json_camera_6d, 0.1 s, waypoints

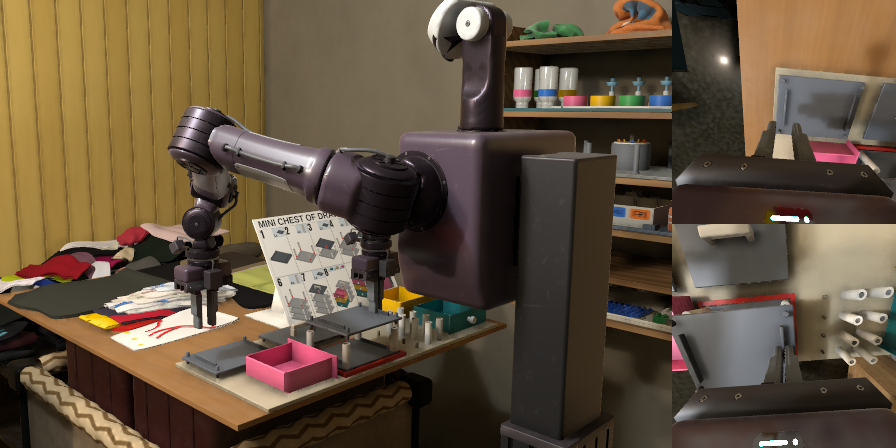R 88 186 1566, 0 99 16, 72 -11 69, 3. L -270 199 1443, 0 99 16, 72 -11 68, 22. Base. Camera 554, 0 -99 -17
{"right": {"position": [0.088, 0.186, 1.566], "rotation": [-0.695, -0.118, 0.709, 0.719, -0.112, 0.686], "gripper": 0.003}, "left": {"position": [-0.270, 0.199, 1.443], "rotation": [-0.692, -0.122, 0.711, 0.722, -0.111, 0.683], "gripper": 0.022}, "base": [0.000, 0.000, 0.000]}

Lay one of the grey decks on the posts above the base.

{"right": {"position": [0.085, 0.195, 1.571], "rotation": [-0.702, -0.121, 0.702, 0.713, -0.117, 0.692], "gripper": 0.000}, "left": {"position": [-0.270, 0.199, 1.444], "rotation": [-0.693, -0.124, 0.711, 0.721, -0.110, 0.684], "gripper": 0.022}, "base": [0.001, 0.000, 0.000]}
